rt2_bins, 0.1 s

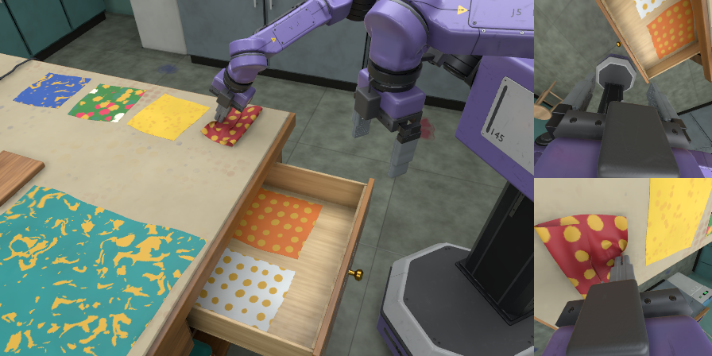R 615 -469 877, 30 -34 -89, 60 -66 45, 2. L 477 -12 1072, 0 0 -100, 0 -100 0, 94. Camera 816 384 1510, -24 -66 -71, -92 39 -4

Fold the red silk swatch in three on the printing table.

0 126 130 129 117 118 129 244 128 128 128 128 128 128 0
